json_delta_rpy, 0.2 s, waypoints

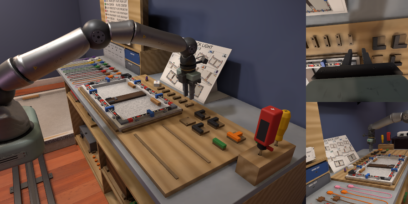R 754 -149 93, 12 0 -99, 1 -100 0, 30. Camera 133 -839 502, 47 76 -44, 85 -53 0

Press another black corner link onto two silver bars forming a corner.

{"arm": {"position": {"x": 8.2, "y": -48.6, "z": -9.2}, "rotation": {"roll": -0.2, "pitch": -0.8, "yaw": 0.0}}}
